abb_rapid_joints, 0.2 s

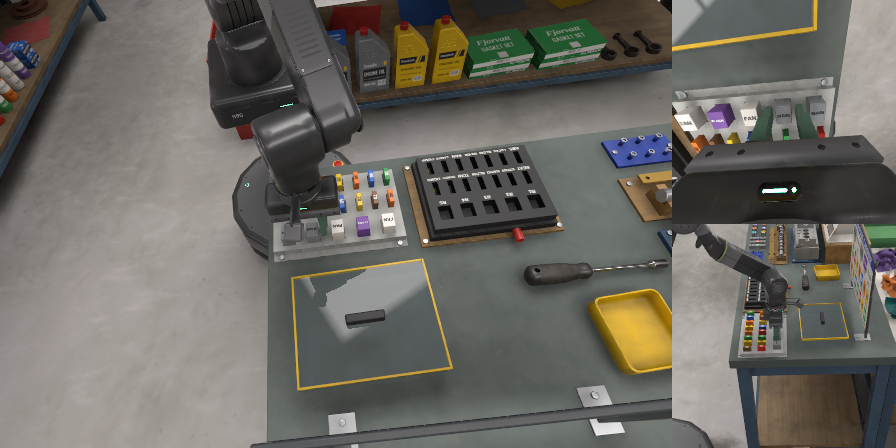R joints -13 47 81 0 52 20, 594 58 38, 0 0 -100, -12 -99 0, 32. Torso joints 471. Base. Camera 926 81 588, -52 3 -86, 21 97 -9
MoveAbsJ [-13.2,47.2,81.3,0.0,51.6,20.2], vmax, fine, tool0;
g_MoveTo 31.7;
Set_torso [471.3];
Set_base [0.0,0.0,0.0];

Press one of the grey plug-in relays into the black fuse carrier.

g_MoveTo 0.0;
Set_base [0.1,0.0,0.0];
